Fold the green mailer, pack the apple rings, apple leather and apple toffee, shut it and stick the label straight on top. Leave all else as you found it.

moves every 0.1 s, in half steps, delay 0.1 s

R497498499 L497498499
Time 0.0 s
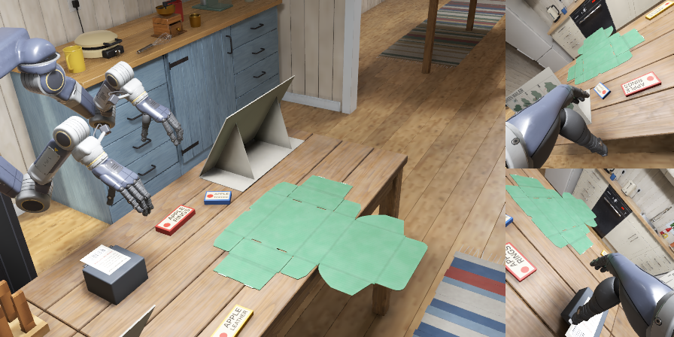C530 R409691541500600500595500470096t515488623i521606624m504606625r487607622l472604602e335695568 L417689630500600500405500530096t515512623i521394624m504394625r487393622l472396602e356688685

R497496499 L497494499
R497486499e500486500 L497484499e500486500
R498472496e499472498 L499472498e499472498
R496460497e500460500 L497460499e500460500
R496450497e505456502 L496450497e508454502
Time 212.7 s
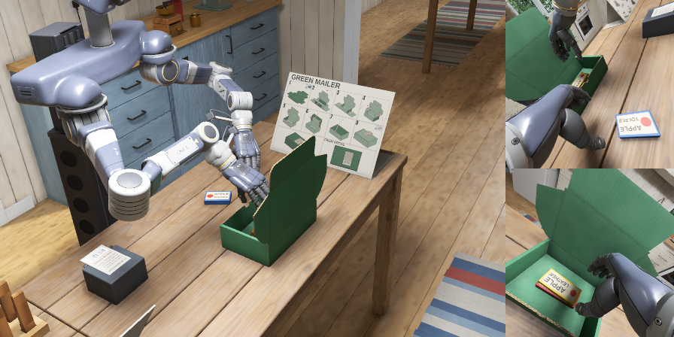C530 R489703554513599505588490454068t515505624i521588625m504588625r488589622l473587610e414654495 L474717612486599492482506598082t515502624i521405625m504405626r488404622l473405607e458671718

R419456435488472500500e366452453 L413524505501544502500
R419456437488472500500l499504499e355446468 L446514502500528500500
R425458443488474500500 L480504502
R454474466493484499500
R484492488
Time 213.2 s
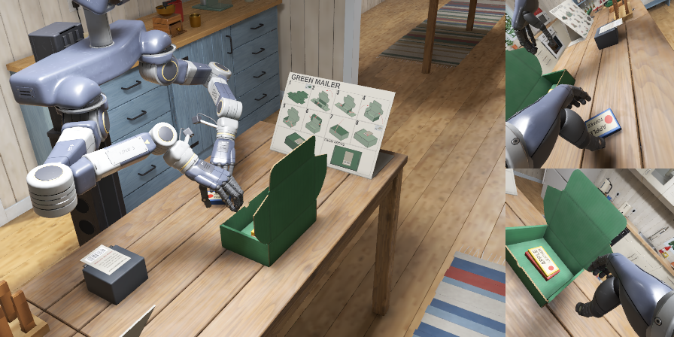C530 R468691538514599497597486479068t515505624i521588625m504588625r488589622l473590609e379641488 L459721613484599496507506600082t515502624i521405625m504405626r488404622l473405607e458671717

hold
hold
hold
hold
R496498500
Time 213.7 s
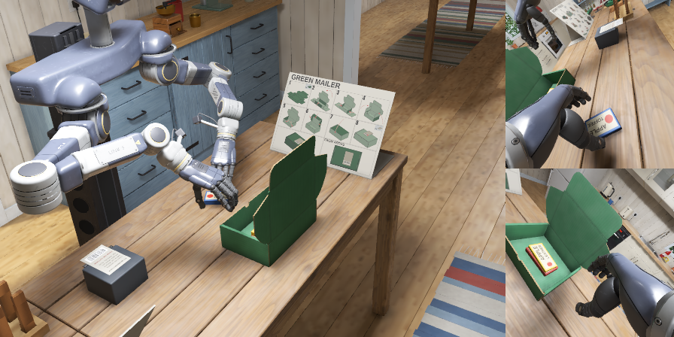C530 R467691537514599497597486480068t515505624i521588625m504588625r488589622l472591609e378641488 L460721613484599496507505600082t515502624i521405625m504405626r488404622l473405607e458671717

hold
R498498501
hold
hold
L500526500500498500500t500496500i500504500m500504500r500503500l500502501
L503550501500496500500i500502500m500500499r500505500
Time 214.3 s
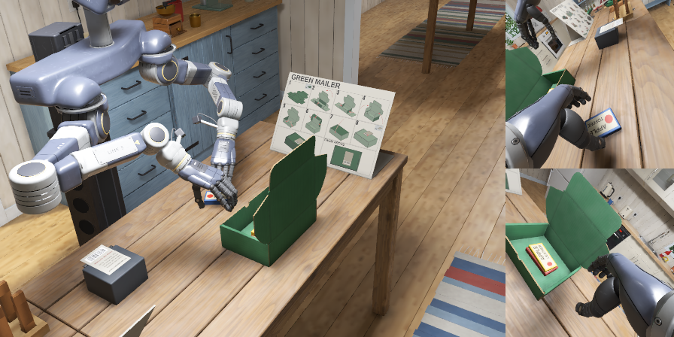C530 R467691537514599497597486480068t515505624i521588625m504588625r488589622l472591609e378641488 L460721613484599496507505600081t515501624i521405625m504405626r488404622l473405607e458672717

L503554501500496500500t500491501i500504501m500502500
L500546500t500498500i500501500
L497534499t500495500i500503500m500503500
L498524501t500501500i500498500m499500500
L498512501t500503500i499500500m500501500
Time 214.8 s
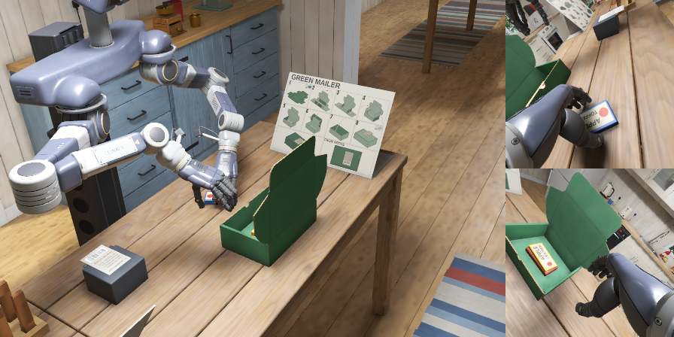C530 R467691537514599497597486480068t515505624i521588625m504588625r488589622l472591609e378641488 L460734613484599496505505600070t515494625i521410626m504408625r488409622l473407608e455677716

Lm500501500
Li500501500
L498500501
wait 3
L501500502
hold
hold
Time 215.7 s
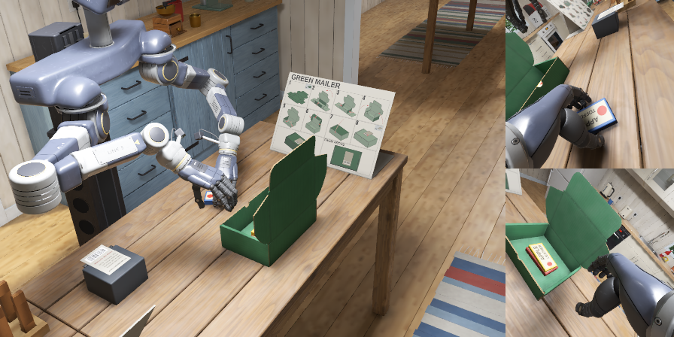C530 R467691537514599497597486480068t515505624i521588625m504588625r488589622l472591609e378641488 L461735613484599496505505600073t515497625i521409626m504409625r488409622l473407608e455677716

hold
Lt500497500i500503500m500505500r500504500l500505501
hold
Lt500496500i500503500m500505500r500504500l500506501
Lt499496500i500503500m500505500r500504500l500506500
Li500503500m500505500r500504500
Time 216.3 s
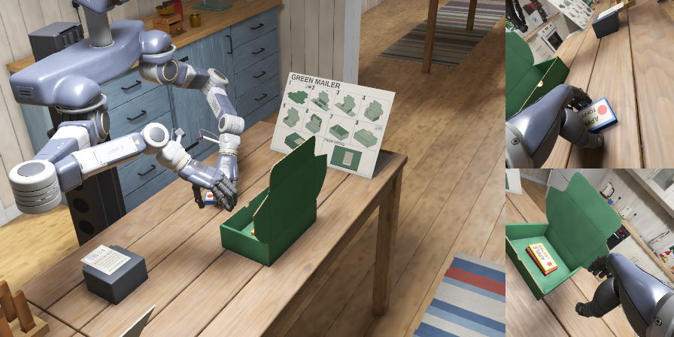C530 R467691537514599497597486480068t515505624i521588625m504588625r488589622l472591609e378641488 L461735613484599496505505600065t515494625i521413626m504416625r488414622l473415609e455677716

Lt500496500i500503500m500505500r500505500l499504500
Lt500496500i500504500m500505500r500505500l499505500
Lt500496500m500505500r500505500l500505500
Lt500496500i500504500m500505500r500505500l500505500
Lt500501500i500504500m500501500r500505500l500505500
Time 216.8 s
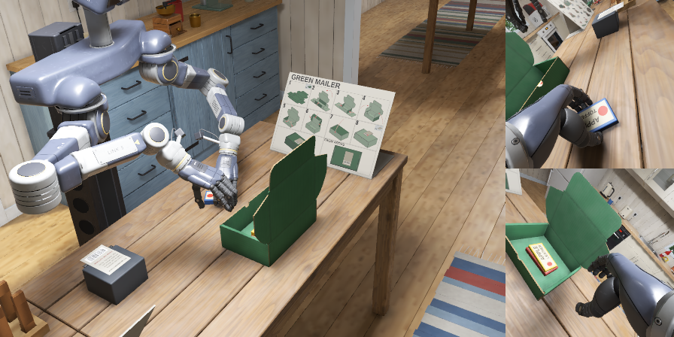C530 R467691537514599497597486480068t515505624i521588625m504588625r488589622l472591609e378641488 L461735613484599496505505600056t515491625i521418626m504422626r488421622l473423609e455677716

Li500505500r500506499l500505500
Li500505500m500499500r500501499l500505500
Li500506500l500505500
Li500506500r500499500l500505500
Lt500495500i500502500m500502500l500498500
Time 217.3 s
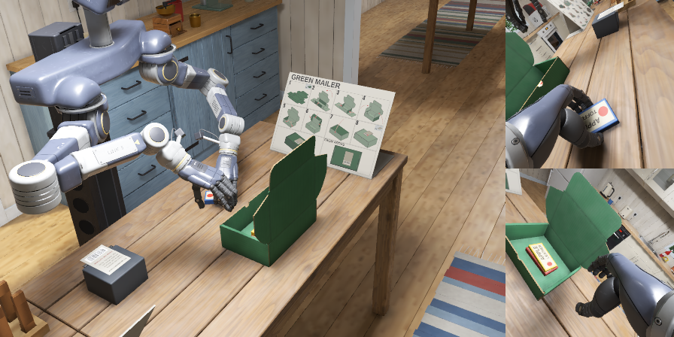C530 R467691537514599497597486480068t515505624i521588625m504588625r488589622l472591609e378641488 L461735613484599496505505600055t515494625i521425626m504422626r488424621l472431609e455677716

Lt500489500i500503499m500503499l501496500
Lt500485499i500505499m500504499r500501500
Ll500499500
Lt501487499i500509498m500504499l500501500
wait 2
Li499508499r500502500l500501500
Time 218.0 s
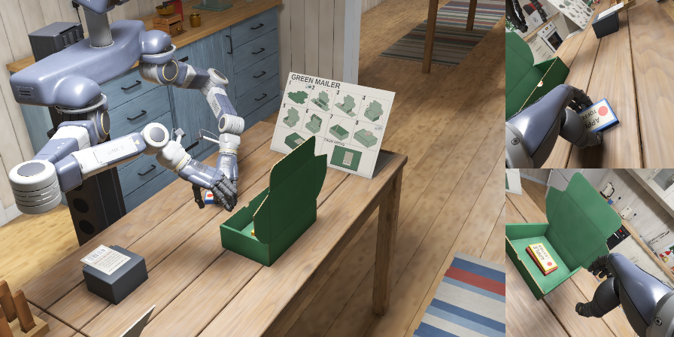C530 R467691537514599497597486480068t515505624i521588625m504588625r488589622l472591609e378641488 L461735613484599496505505600052t515491624i521424625m504424625r488424622l472428609e455677716

hold
hold
hold
hold
L499480498
L499444498
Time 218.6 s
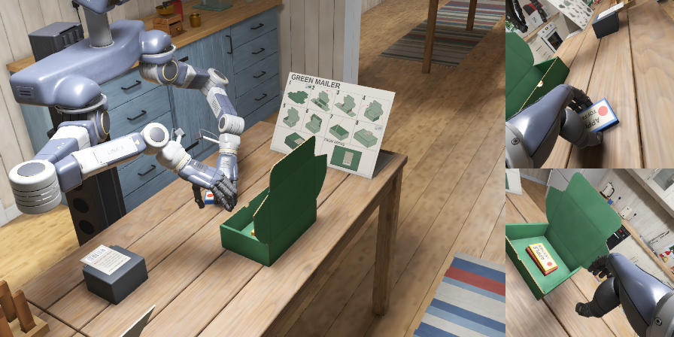C530 R467691537514599497597486480068t515505624i521588625m504588625r488589622l472591609e378641488 L461735613484599496505505600052t516491624i521424625m504424625r488424622l472428609e455677716

L508418489500492500500
L521414472500482500500e539476488
L539422455500474500500e553482471
L552432441500466500500e561488453
L560446430500458500500e563494440
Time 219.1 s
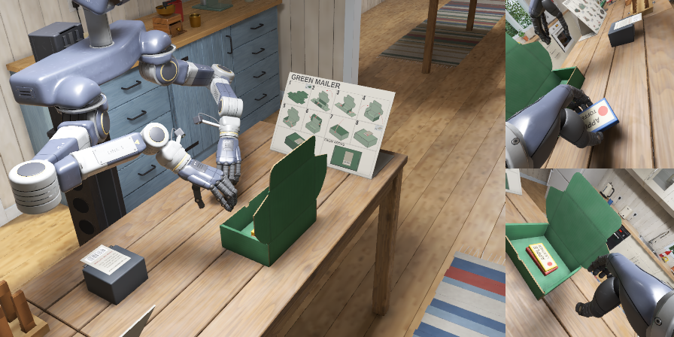C530 R467691537514599497597486480068t515505624i521588625m504588625r488589622l472591609e378641488 L467714606485599493490505599052t516491624i521424625m504424625r488424622l472428609e466672710

L565460423500454500500e562498429
L566470420497452499500e557498418
L567476419499450498500
L570484420499450498500t499487499m500503500l501501500
L570492420499452498500
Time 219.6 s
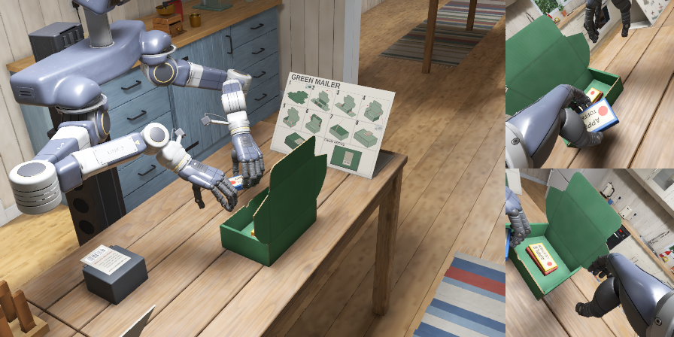C530 R467691537514599497597486480068t515505624i521588625m504588625r488589622l472591609e378641488 L485705584489599488448505586052t516491624i521424625m504424625r488424622l472428609e481671687

L567510422500452500500e529502404
L566532425500452500500e517506403
R498498501 L550536442499464498500e507508425
L523520476
L506506499499496498500
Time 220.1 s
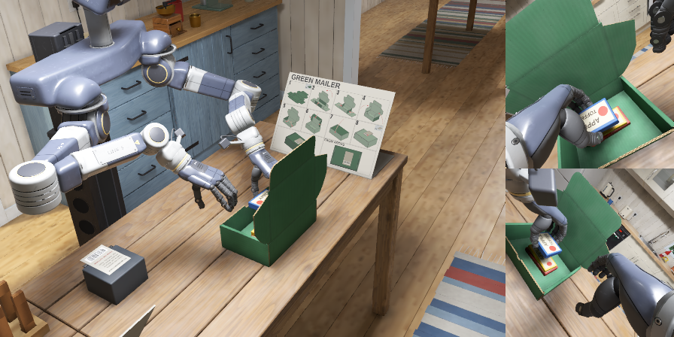C530 R467691537514599497597486480068t515505624i521588625m504588625r488589622l472591609e378641488 L501710564494599484420505560052t515491624i521424625m504424625r488424622l472428609e486672667

hold
hold
hold
L498532501
L499560503
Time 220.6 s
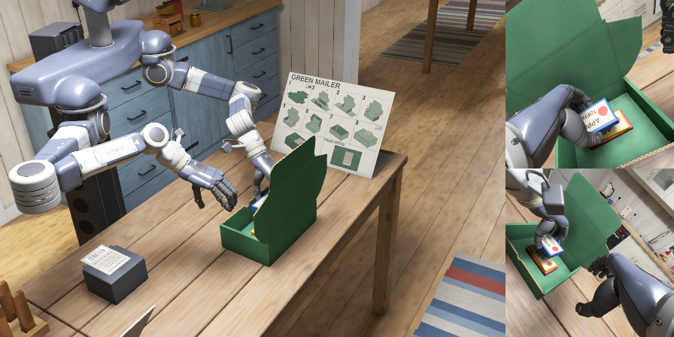C530 R467691537514599497597486480068t515505624i521588625m504588625r488589622l472591609e378641488 L502711564495599484420505560052t515491624i521424625m504424625r488424622l472428609e485674667

L499562503
L501552502e488520500
L499540503e493512499
L499530503500498500500
L499516503
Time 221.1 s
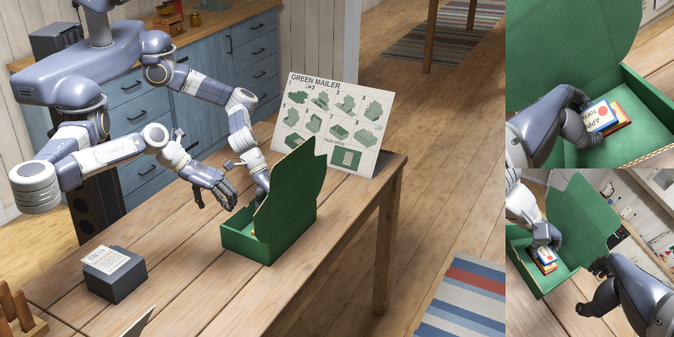C530 R467691537514599497597486480068t515505624i521588625m504588625r488589622l472591609e378641488 L502726564494599484420505560052t515491624i521424625m504424625r488424622l472428609e481679668

hold
hold
hold
Lt500493500i500504500m500502500r500501500
Lt500499500i500500501m500500501r500500501l501500500
Lt500501500i500498500m500498500r500498500l500498500
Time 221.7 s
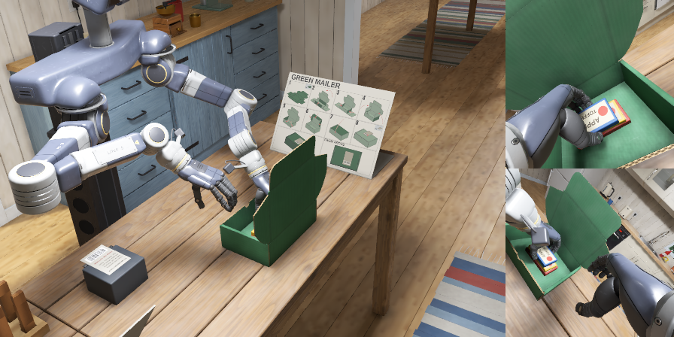C530 R467691537514599497597486480068t515505624i521588625m504588625r488589622l472591609e378641488 L502727564495599484420505559053t516491624i521424626m504424626r488424622l472428609e481680668

Lt500503500i500497500m500497500r500497500l500497500
L498500501t500504500i500496499m500496499r500496499l500495500
Lt500507500i500490500m500490500r500489500l500488500
Li500489500m500489500r500488500l501485500
Lt500501500
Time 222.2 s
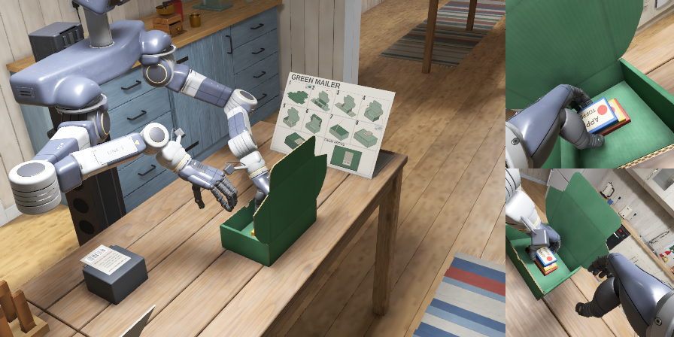C530 R467691537514599497597486480068t515505624i521588625m504588625r488589622l472591609e378641488 L502727564494599484419505559070t515498624i521413626m504413626r487413622l472415610e481680668

Ll501495499
Ll500497499
hold
hold
L498478501
L499444503
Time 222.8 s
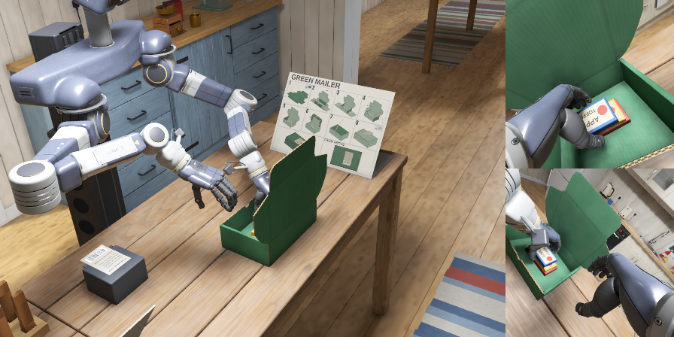C530 R467691537514599497597486480068t515505624i521588625m504588625r488589622l472591609e378641488 L502726564494599484420505559072t515497624i521410626m504410626r487409622l473408608e481679668

L497422511501502497500e521464505
L494418522503504496500e520460516
L491424542502508495500e512466534
L487434564502514492500e502472558
L483442580505516488500e495474574
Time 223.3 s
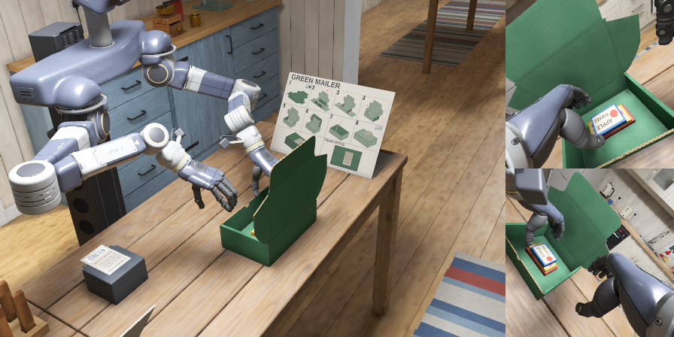C530 R467691537514599497597486480068t515505624i521588625m504588625r488589622l472591609e378641488 L501706573498599486424508564072t515497624i521410626m504410626r487409622l473408608e485671676

L480444589504518486500e486474583
L480446591504518486500e479472587
L480446591505518488500
L484458570506516490500
L492480534
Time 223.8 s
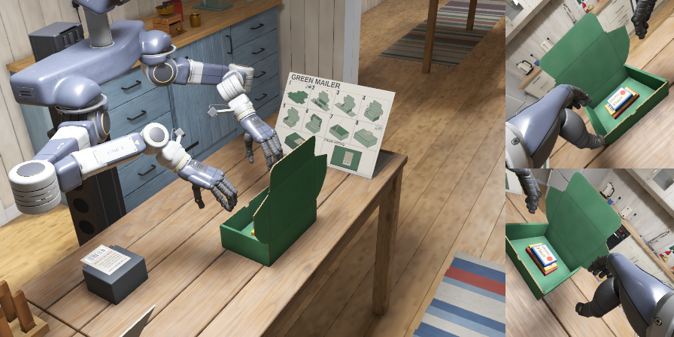C530 R467691537514599497597486480068t515505624i521588625m504588625r488589622l472591609e378641488 L497691596509599489436514576072t515497624i521410626m504410626r487409622l473408608e479664698

hold
hold
hold
hold
hold
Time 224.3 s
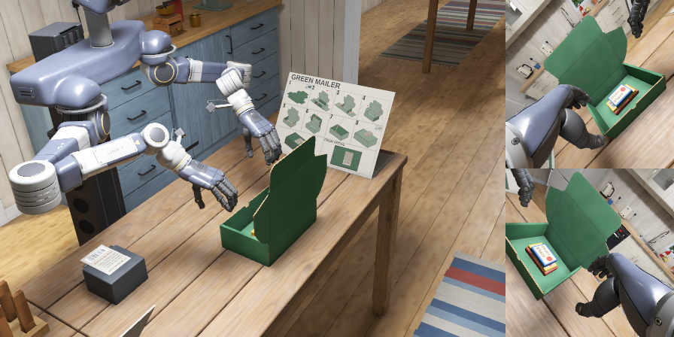C530 R467691537514599497597486480068t515505624i521588625m504588625r488589622l472591609e378641488 L496691596509599490437514576072t515497624i521410626m504410626r487409622l473408608e479663699

L499498503
hold
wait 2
B498503498
B493513494
B487527488
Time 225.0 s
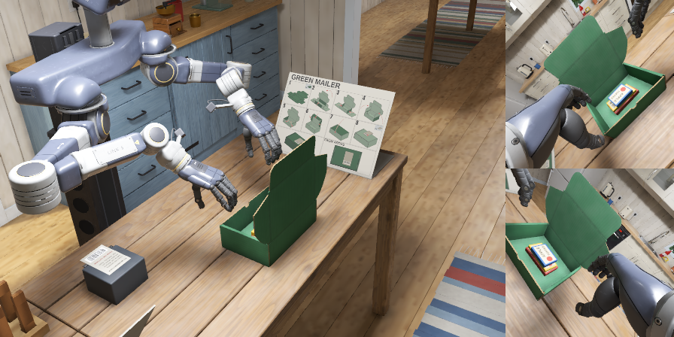C530 R467691537514599497597486479068t515505624i521588625m504588625r488589622l472591609e376641490 L496691597509599490437513577072t515497624i521410626m504410626r487409622l473408608e479663701

B481539483
B477547479
B475551478
B476549478
L500500496 B479542480
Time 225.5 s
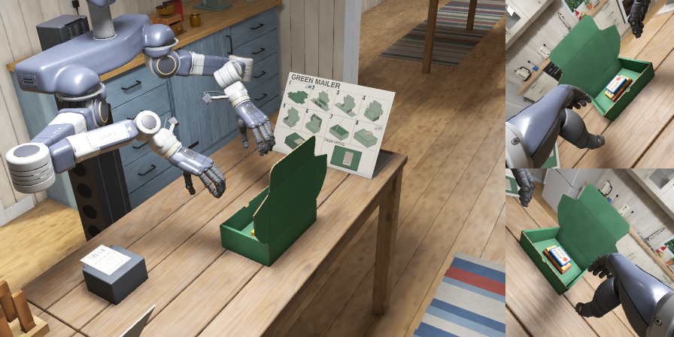C530 R457690558514599496595486473068t515505624i521588625m504588625r488589622l472591609e364641518 L491691616508599489443514581072t515497624i521410626m504410626r487409622l473408608e482663720

B484532484
B490520491
hold
hold
hold
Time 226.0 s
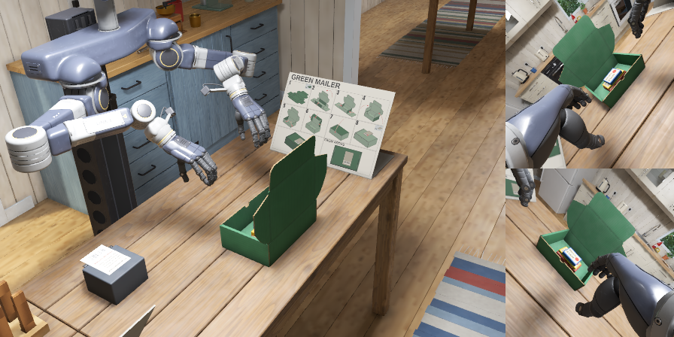C530 R453691569513599495594486469068t515505624i521588625m504588625r488589622l472591609e359641530 L489691625507599488446514583072t515497624i521410626m504410626r487409622l473408608e484663727

hold
hold
hold
hold
hold
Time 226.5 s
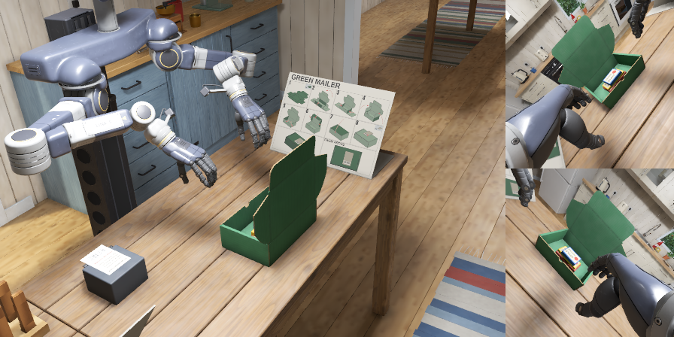C530 R453691568513599496594486469068t515505624i521588625m504588625r488589622l472591609e359641529 L489691624507599489446514583072t515497624i521410626m504410626r487409622l473408608e484663727

hold
hold
Re503510501
Re498538501
Re501566506
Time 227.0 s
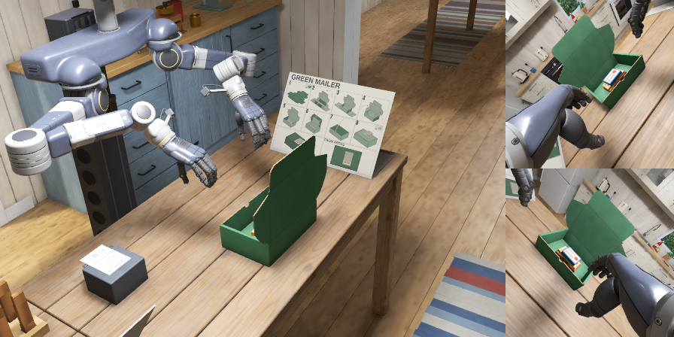C530 R453691568513599495594486469068t515505624i521588625m504588625r488589622l472591609e359645530 L489691624507599489446514583072t515497624i521410626m504410626r487409622l473408608e484663728

Re503574510
Re504572511
Re506570515
Re509570520
Re510556518
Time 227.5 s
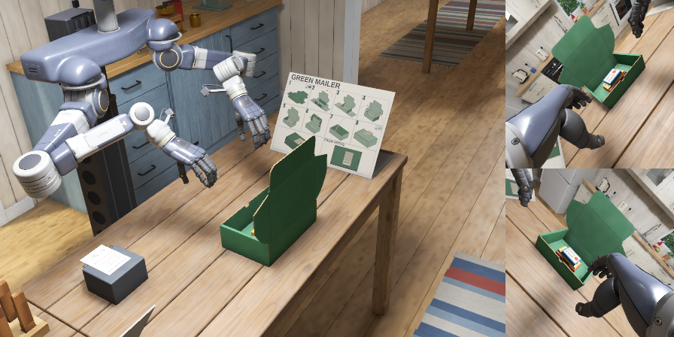C530 R453691568514599496594486469068t515505624i521588625m504588625r488589622l472591609e359665533 L489691624507599489446514583072t515497624i521410626m504410626r487409622l473408608e484663728

hold
hold
hold
R517470468512508493500t500504500i500497500m500497500r500497500l500498500 L538494486488490511500t500497500i500501500m500502500r500502500l500504501
R534442433525518486500t500512500i500489500m500489500r500489500l500489500 L578490468478478522500t500489500i500509500m500511500r500510500l500513501
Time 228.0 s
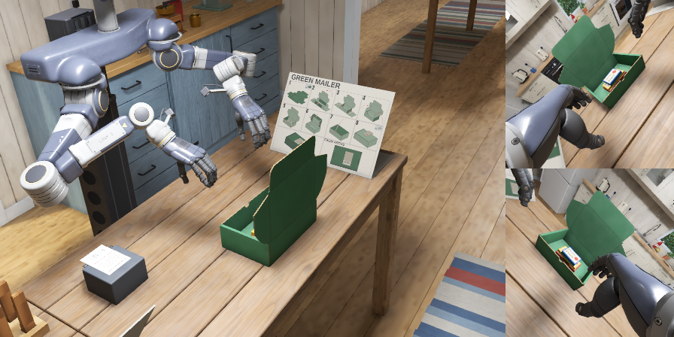C530 R453690568514599497594486468068t515505624i521588625m504588625r488589622l473591609e359668535 L490691624507599488445514583072t515497624i521410626m504410626r487409622l473408608e483664727

R545442416530522484500t500513500i500487500m500488500r500488500l500488500 L594490459473474526500t500488500i500510500m500512500r500511500l500514501e501522477
R547456412532522483500t500512500i500488500m500488500r500488500l500489500 L592490460473476526500t500489500i500510500m500512500r500512500l500511500e504516475
R546470410533524482500t500510500i500490500m500490500r500489500 L592488463473476526500t500490500i500511500m500513500r500512500l500509500e506514469
R547482408535524481500t500507500i500495500m500495500r500495500l500495500 L591488461472474527500t499490500i500512500m500506500r500507500l500504500e506514462
R549488407535524481500t500502500i500496500m500496500r500496500l500495500 L591490461472474527500t499492500i500507500m500505500r500506500l500503500e508512457
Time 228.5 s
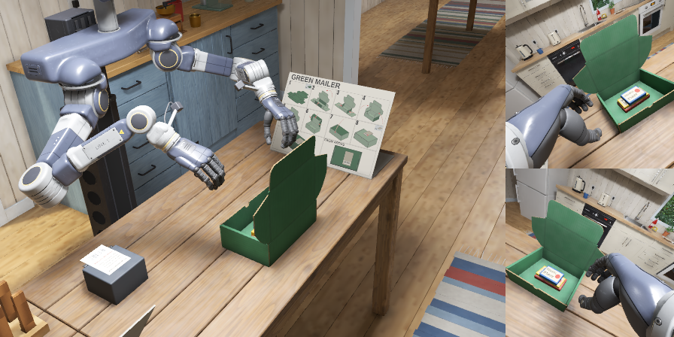C530 R465678547529594518583485447037t515521624i521572625m504572626r488573622l473576609e359670535 L512688613489594466426515566043t516483625i521423626m504426626r487425622l473426609e484668722

R549492407535526481500t500499500i500499500m500499500 L591490461473474526500t500497500i500504500e510510451
R548502409535526481500t500503499i500497499m500498499 L592490463472474524500i500503499m500503499e510506449
R549514411533524482500t500502500i500499500m500499500 L591490461472474524500t500499500i500501500m500501500e511500446
R547534415532524483500t500502500i500499500 L589490462472474524500e512494439
R542546422530522484500t500506499i500497500m500498500 L581490464474476523500i500499500
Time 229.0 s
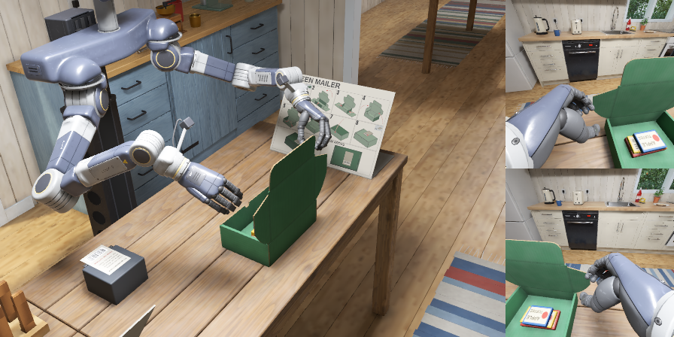C530 R481678519553575540565494424028t515525624i521567625m504568625r488569622l473571609e368677537 L540685599477575438409506541029t515476625i521432626m504432626r488431622l473429610e487669705

R525532454519514489500t500500501i500501500m499500500 L550494479485484515500
R507510487t500499501
R497498504m500501500
Rt500499500 L496496505499500498500m500500499
hold
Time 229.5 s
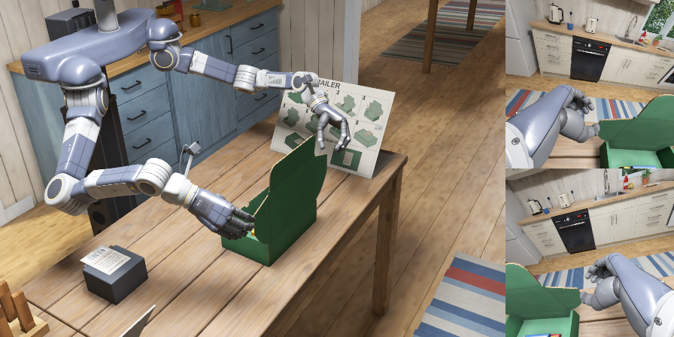C530 R486684511561566543558500419028t515526625i521568625m504568625r488569622l473571609e371679539 L548684595477567430405500532029t515475625i521431625m504431626r488431622l473429609e488669700

L500500500
hold
hold
R500496504
hold
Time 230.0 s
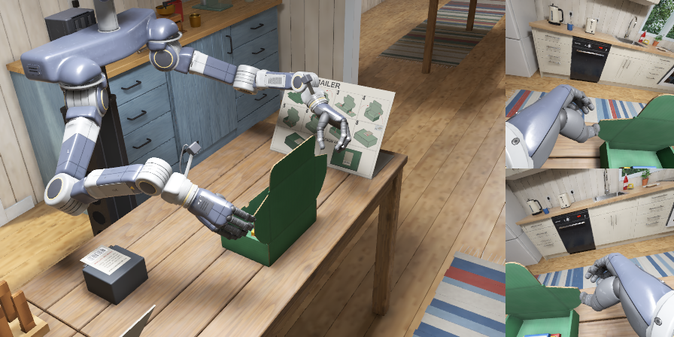C530 R486684511561567543558500419028t515525625i521568625m504568625r488569622l473571609e371679539 L549684595477567429405501532029t515475625i521431625m504431625r488431622l473429610e488669700

R500496504
hold
hold
hold
R512504518 L485504485
R527510536 L475512468
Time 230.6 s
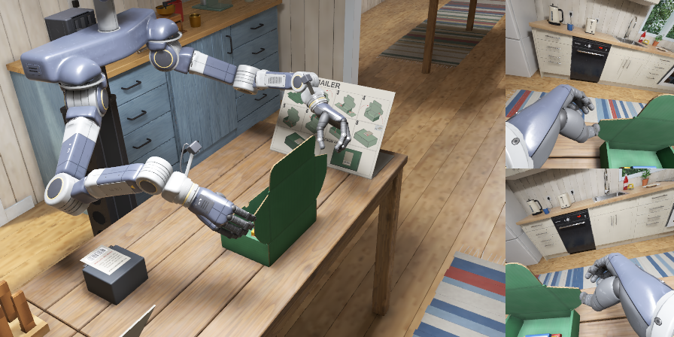C530 R487684512561567543558500419028t515525625i521568625m504568625r488569622l473571609e372679539 L548684594477567429405501532029t515475625i521431625m504431625r488431622l473429610e488669699

R528512539 L472514463
R524510535e514504501 L476512470
R521510534e513504502 L476510472
R519508531e515504503 L477508474
R511504519e510502501 L485504485
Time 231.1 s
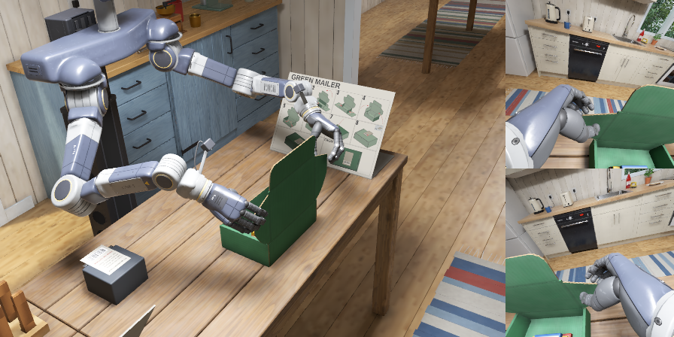C530 R494687521561567543558500419028t515525625i521568625m504568625r488569622l473571609e376681540 L541688584477567429405501532029t515475625i521431625m504431625r488431622l473429610e487671695

R502500508
R499498503
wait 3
Rt500506500i500496500m500495500r500495500l500495500 Lt500494500i500505500m500504500r500506500l500505500
hold
Rt500506500i500496500m500495500r500495500l500495500 Lt500494500i500505500m500504500r500506500l500505500
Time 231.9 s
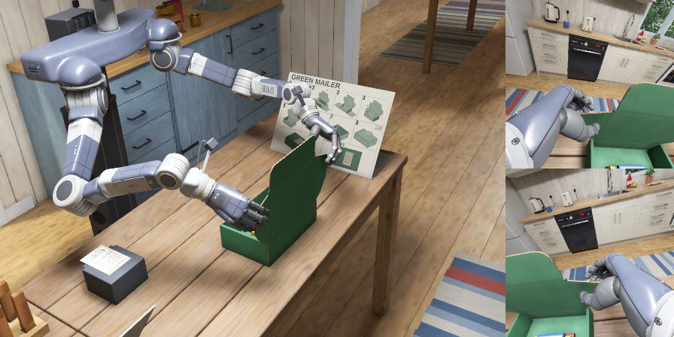C530 R495688522561567543558500419021t515529625i521565625m504565625r488565622l473567609e376681540 L541688584477567429405501532021t515471625i521435625m504434625r487435622l472432610e487671695

Rt500505500i500496500m500495500r500495500l500495500 Lt500495500i500505500m500504500r500506500l500506500
Rt500505500i500496500m500495500r500495500l500495500 Lt500495500i500505500m500504500r500506500l500506500
Rt500505500i500496500m500495500r500495500l500495500 Lt500495500i500505500m500504500r500506499l500506500
Rt500505500i500495500m500495500r500494500l500495500 Lt500495500i500506500m500504500r500506499l500506500
Rt500503500i500495500m500495500r500499500l500495500 Lt500499500i500506500m500504501r500501500l500506500
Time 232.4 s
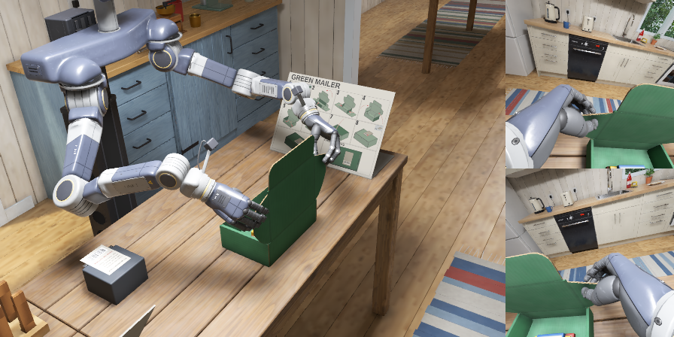C530 R495688522561567543558500419008t515536625i521559625m504557625r487558622l473560609e376681540 L541688584477567430405501532008t515465625i521443626m504440625r487443622l472441610e487671695

Rt500500499i500495500m500495500l500495500 Li500506499m500504500l500506500
Ri500495500m500495500l500495500 Li500505500m500505500
Ri500495500m500500499 Lm500506500
Rt500503499i500499499m500499499r500499499l500496500 Lm500505500
Rt501508498i500499499m500498499 Lt500494498i500503499m500500499r500502499l500503500
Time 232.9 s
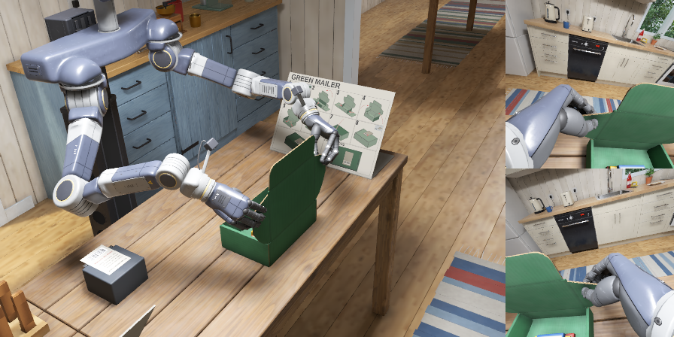C530 R495688522561567543558500419003t515535624i521552625m504554626r488558622l473553609e376681540 L541688584477567429405501532002t515465625i521449626m504447626r487442622l472447610e487671695

Rt501512497i499498498m500496499r500498499 Lt501489497i500504498m500500498
Rt501512496i499497498m500496498r500499500 Lt501486496i499505498m500501498r500502499
Rt501510497i500497499m500495498 Lt501488496i499506497m500503498
Rr500498499 Li499507497l501501500
hold
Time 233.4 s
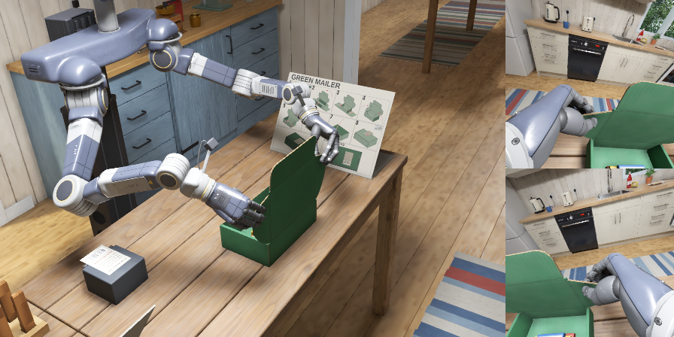C530 R495688522561567543558499419000t515538624i521552624m504554626r487558621l472551609e376681540 L541688584477567430405501532000t515462624i521449625m504446625r487443622l472450610e487671695

Rt501510497l500499500
hold
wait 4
R495498507500508500500 L492498507500492500500
R486500517500522500500 L480498509501478502500e500502516
R482498526501532502500 L471498509501468502500e497506515
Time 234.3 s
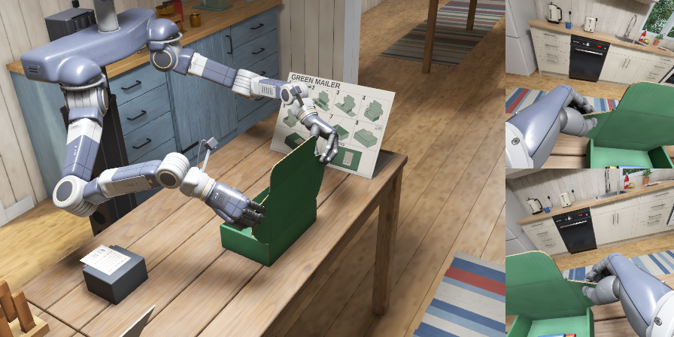C530 R494688523564567538552499415000t515538624i521552624m504554626r487558621l472550609e375683541 L539688584482567428403500525000t515462624i521449625m504446625r487443622l472450610e487671697

R486498528501534502500 L469498506500466500500e493514504
R491498530500534500500i499497499m501494497 L470498500498466501500e490520490
R497500531500534500500 L469498494498466501500e490520478
R501500534502532499500 L467498491498466501500e492516468
R502498537502532499500t503508497i500495498m500493496 L467498486498468501500
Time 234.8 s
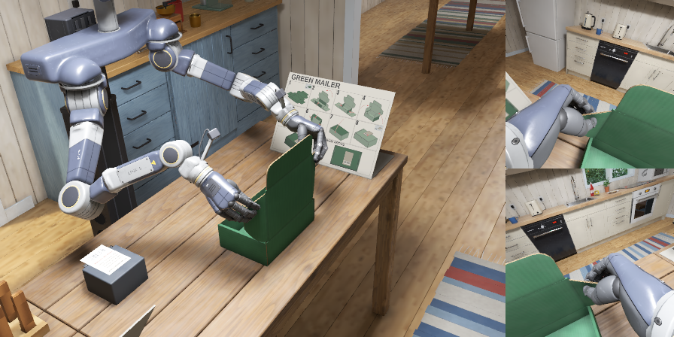C530 R491688527572567516521500402000t514540623i520553625m504555626r487559621l472549609e377689546 L534688586507568427400501491000t514461624i520448626m504445625r487442622l471451610e485675695

R507498537502532499500 L467498482498468501500
R509500536502532499500 L466498480498468501500
R510500535500532500500t503505499i499491497m501491496l500503501 L468498479497468499500t502493498
R511500533500532500500e558492509 L473498481497468499500
R513500532500530500500e559488508 L476500481498468501500m500501500
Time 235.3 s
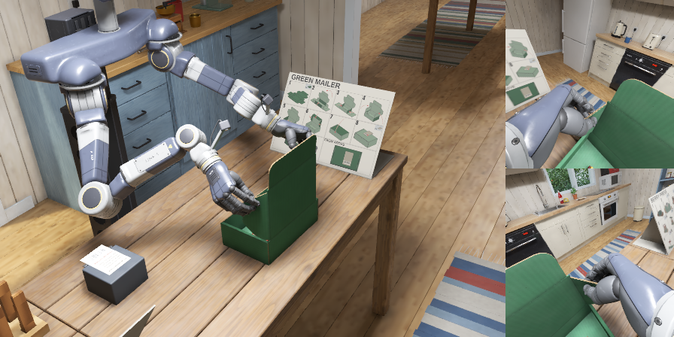C530 R492688532574567491488500401000t514541623i520554625m504556626r487559621l472548609e390691550 L530688584530567432408501460000t516461624i520444627m504448624r487444621l473451610e482677682

R515500531500530500500m501491496e561486512 L477498479500468500500
R512498525502524499500 L479498482500478500500t499492497m500499501
L484498488500492500500
R506500515500500500500i500490496
L489498492
